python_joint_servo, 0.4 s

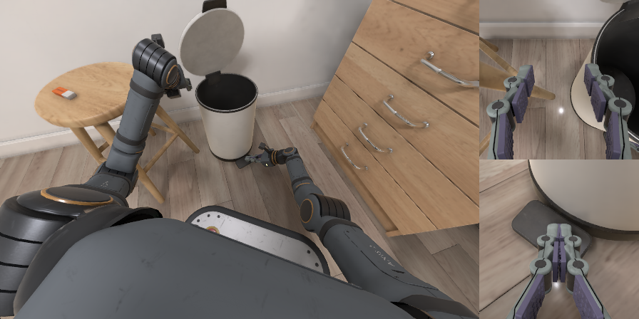R joints 38 -15 25 49 -61 77, 554 120 34, 5 81 -58, 100 -6 1, 0. L joints 22 39 130 15 -111 -135, 515 378 406, 60 39 -70, 57 -82 3, 55. Torso joints 14. Camera 115 23 734, 51 17 -84, 32 -95 0
right.servo_j([0.670, -0.254, 0.438, 0.860, -1.073, 1.348])
right.gripper.move(0.000)
left.servo_j([0.386, 0.680, 2.261, 0.267, -1.943, -2.362])
left.gripper.move(0.055)
torso.move(0.014)

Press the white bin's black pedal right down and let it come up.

right.servo_j([0.664, -0.256, 0.469, 0.824, -1.108, 1.369])
left.servo_j([0.390, 0.679, 2.261, 0.267, -1.947, -2.364])
torso.move(0.013)
